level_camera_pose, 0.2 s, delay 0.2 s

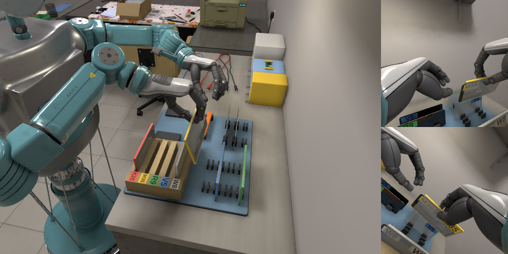R 4 385 484, 42 90 -8, 89 -43 -15, 1, tips 17 40 122, 23 57 124, 5 56 123. L 50 391 584, 14 61 -78, -87 45 20, 15, tips 14 -32 124, 21 -62 126, 5 -62 125. Base. Camera 586, 0 65 76, 100 0 0
R501596371542590492589457485001t500500500i500500500m500500500 L513598396514561422413545520015t500500500i500500500m500500500 B500500500

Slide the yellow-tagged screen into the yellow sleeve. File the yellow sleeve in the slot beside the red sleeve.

R486598376527596495595472485000t502517492i499491496m500492496 L525603414501567426406527523015i501501499m500500499
